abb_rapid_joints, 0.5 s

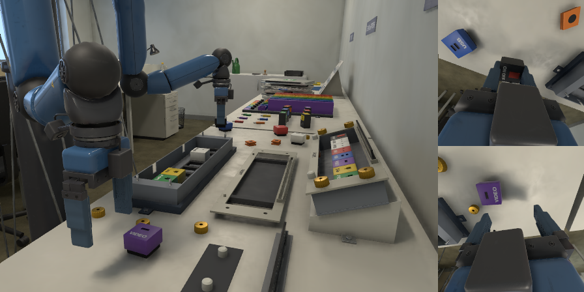R joints 34 0 110 0 -110 -34, 370 -410 867, 0 0 -100, 0 -100 0, 94. L joints 36 -7 119 0 -111 -20, 322 394 871, 0 0 -100, 28 -96 0, 44. Torso joints 713. Base. Camera 664 -804 1118, -27 92 -27, 96 28 2
T_ROB_R: MoveAbsJ [33.8,0.2,110.3,0.0,-110.4,-33.8], vmax, fine, tool0;
T_ROB_R: g_MoveTo 94.0;
T_ROB_L: MoveAbsJ [36.3,-7.4,118.9,-0.1,-111.2,-20.0], vmax, fine, tool0;
T_ROB_L: g_MoveTo 43.6;
Set_torso [713.0];
Set_base [0.0,0.0,0.0];

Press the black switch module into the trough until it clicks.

T_ROB_R: MoveAbsJ [33.8,0.1,110.3,0.0,-110.4,-33.8], vmax, fine, tool0;
T_ROB_L: MoveAbsJ [13.3,-12.5,128.4,0.1,-114.0,40.2], vmax, fine, tool0;
T_ROB_L: g_MoveTo 33.6;
Set_base [0.0,0.1,0.0];
